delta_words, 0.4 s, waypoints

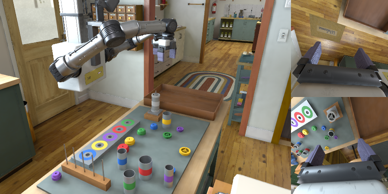R 123 300 1247, 0 100 0, 68 0 73, 94. L 99 378 1756, 0 100 0, -36 0 -93, 94. Base. Camera 1513, 0 40 92, 100 0 0

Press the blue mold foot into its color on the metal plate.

R left 10 down 30 near 20 cw 18 close 14 B500500500
